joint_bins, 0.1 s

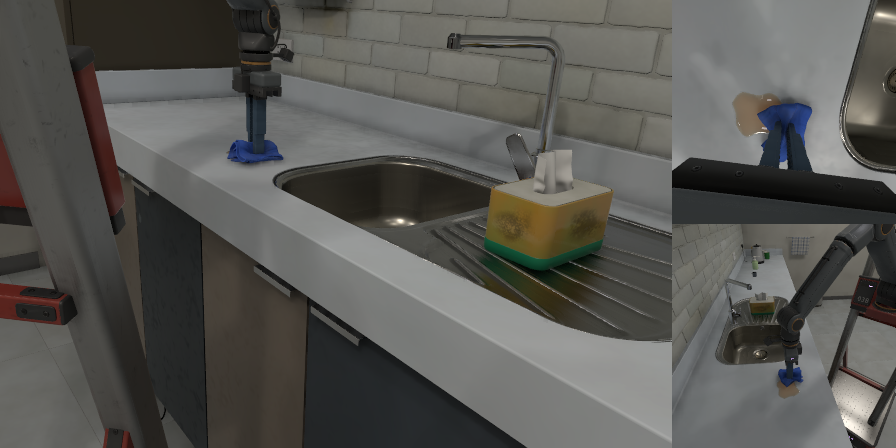R joints 17 41 94 0 45 27, 640 -189 886, 0 0 -100, -70 -71 0, 10. Torso joints 659. Camera -623 -524 1193, 93 11 -35, 13 -99 5

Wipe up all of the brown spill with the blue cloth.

125 129 126 128 129 131 11 128
